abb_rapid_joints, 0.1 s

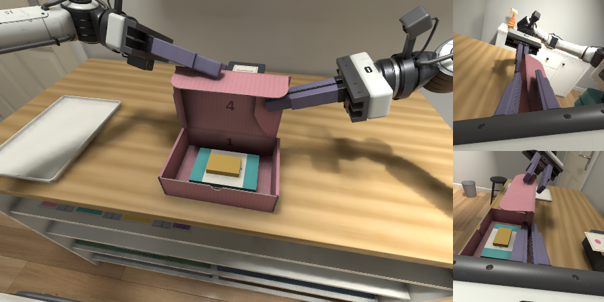R joints 74 46 -66 95 -46 55 -58, 487 -16 155, -1 94 -34, 100 1 0, 5. L joints 105 51 -108 82 -1 69 -61, 488 91 210, -15 -97 -20, -87 3 49, 29. Torso joints 214. Base. Head 10 48. Camera 147 14 382, 66 12 -74, 17 -98 0
T_ROB_R: MoveAbsJ [73.7,46.5,-66.4,95.2,-45.8,55.3,-58.1], vmax, fine, tool0;
T_ROB_R: g_MoveTo 4.9;
T_ROB_L: MoveAbsJ [104.6,50.8,-107.8,81.9,-0.7,68.9,-60.7], vmax, fine, tool0;
T_ROB_L: g_MoveTo 28.9;
Set_torso [214.4];
Set_base [0.0,0.0,0.0];
Set_head [10.0,47.9];

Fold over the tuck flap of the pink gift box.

T_ROB_R: MoveAbsJ [73.7,46.6,-66.4,95.5,-45.9,54.9,-57.8], vmax, fine, tool0;
T_ROB_R: g_MoveTo 0.0;
T_ROB_L: MoveAbsJ [103.3,49.6,-108.5,79.7,0.1,70.6,-58.1], vmax, fine, tool0;
T_ROB_L: g_MoveTo 28.6;
Set_head [9.8,47.7];
